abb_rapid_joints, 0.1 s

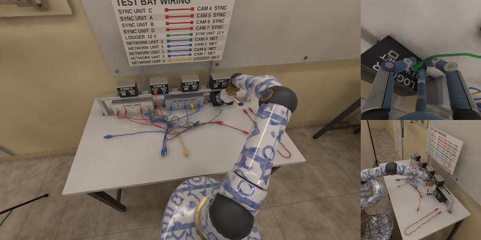R joints 43 57 35 73 -32 41 -105, 674 -227 855, 34 -1 -94, -17 98 -7, 21, tips 0 -20 147, 14 11 146, -15 11 146. Torso joints 504. Base. Head -8 50. Camera 17 140 1524, 64 -9 -77, -14 -99 0
MoveAbsJ [42.7,56.8,35.2,72.7,-32.4,40.9,-104.5], vmax, fine, tool0;
g_MoveTo 21.1;
Set_thumb [0.0,-19.6,146.5];
Set_index [14.3,10.8,145.7];
Set_middle [-14.9,10.5,146.3];
Set_torso [504.1];
Set_base [0.0,0.0,0.0];
Set_head [-8.0,50.0];

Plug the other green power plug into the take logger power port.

MoveAbsJ [45.7,51.9,36.2,79.2,-31.6,39.8,-104.4], vmax, fine, tool0;
g_MoveTo 28.4;
Set_thumb [0.0,-21.7,146.8];
Set_index [22.3,11.2,147.3];
Set_middle [-19.3,10.4,147.1];
Set_base [0.1,0.0,0.0];
